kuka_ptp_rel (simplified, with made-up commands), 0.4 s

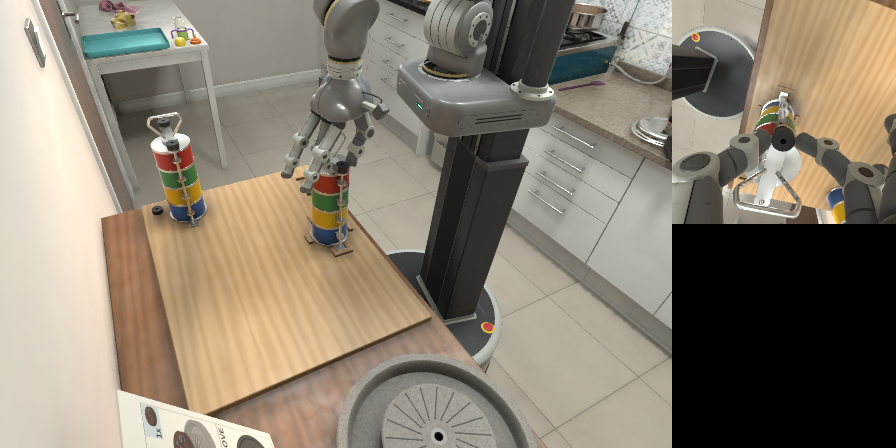R joints -22 10 13 131 -15 45 0, 378 216 256, 0 0 -100, 90 44 0, 26, tips 0 -26 175, 30 110 168, 0 23 177, -30 110 168. Torso joints 855. Base. Camera 569 918 701, -19 -74 -64, -97 24 1

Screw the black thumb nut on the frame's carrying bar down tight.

PTP_REL {A1 1.32, A2 0.07, A3 1.56, A4 0.12, A5 -0.34, A6 -0.16, A7 -40.50}
GRIP(28.7)
SET_thumb({thumb_x 0.0, thumb_y -1.6, thumb_z 0.2})
SET_index({index_x 0.0, index_y 9.5, index_z -7.1})
SET_middle({middle_x 0.0, middle_y 2.2, middle_z 1.1})
SET_ring({ring_x 0.0, ring_y 9.6, ring_z -6.7})
